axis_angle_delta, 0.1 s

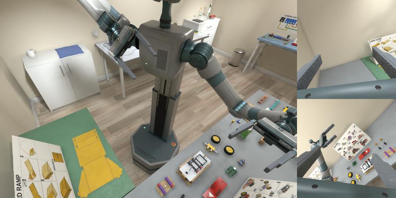R 392 89 1453, 18 87 -45, 37 -48 -79, 128. L 437 569 1311, 86 -51 -7, -51 -85 -7, 128. Base. Camera 850 404 1774, -63 -38 -68, -55 83 4

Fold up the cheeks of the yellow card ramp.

right position: 2.4 1.6 1.5; rotation: 0.47 0.76 -0.44 24.4
left position: 0.0 0.0 0.0; rotation: 0.26 -0.95 -0.17 0.1
base: 0.0 0.0 0.0
